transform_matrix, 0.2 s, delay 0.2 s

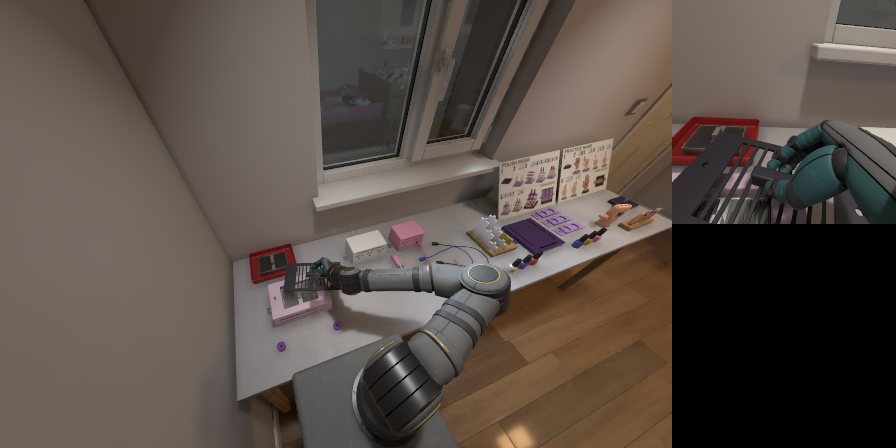R 471 57 131, 25 59 -77, 92 -39 0, 8, tips 12 28 105, 22 48 106, 7 50 105. Base. Camera 17 131 820, 68 -24 -70, -33 -94 0
matrix: 0.298 0.921 0.251 0.471 0.710 -0.390 0.587 0.057 0.638 0.003 -0.770 0.131; gripper: 0.008; thumb: 0.012 0.028 0.105; index: 0.022 0.048 0.106; middle: 0.007 0.050 0.105
base: 0.000 0.000 0.000

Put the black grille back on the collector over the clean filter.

matrix: 0.000 1.000 -0.002 0.452 0.767 0.001 0.642 0.119 0.642 -0.002 -0.767 0.123; gripper: 0.000; thumb: 0.017 0.054 0.094; index: 0.017 0.034 0.100; middle: 0.005 0.038 0.099
